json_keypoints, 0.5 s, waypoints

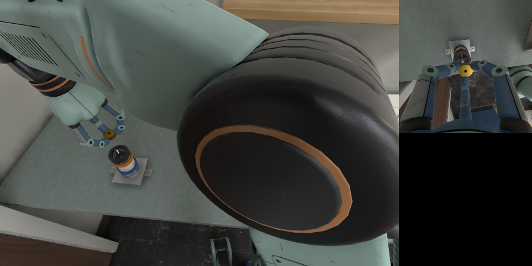R 338 402 1017, 5 -13 -99, -70 -71 6, 23, tips 0 -19 146, 17 9 146, -17 9 146. Base. Camera 62 204 1365, 60 -4 -80, -8 -100 0
{"arm": {"points": [332.1, 417.7, 1136.2, 352.8, 416.9, 1016.1, 323.0, 386.4, 1018.8], "thumb": [0.0, -19.2, 146.0], "index": [17.2, 9.5, 146.1], "middle": [-17.1, 9.0, 145.7]}, "base": [0.0, 0.0, 0.000]}

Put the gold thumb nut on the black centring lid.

{"arm": {"points": [328.8, 419.9, 1120.4, 344.1, 413.6, 1000.7, 325.0, 394.1, 1002.4], "thumb": [0.0, -11.3, 142.5], "index": [9.9, 4.7, 142.7], "middle": [-9.6, 3.3, 141.7]}}
